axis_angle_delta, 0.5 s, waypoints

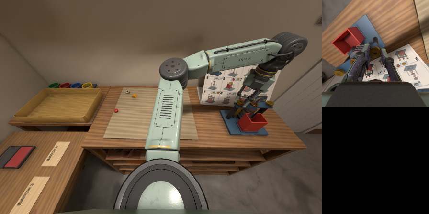R 608 -396 961, 0 0 -100, 57 82 0, 27. Base. Head 0 49. Camera 234 0 1336, 66 0 -75, 0 -100 0

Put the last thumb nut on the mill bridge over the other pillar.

position: 0.1 -0.1 0.0; rotation: -0.01 0.00 -1.00 33.2; gripper: 3.8
base: -0.1 0.0 0.0
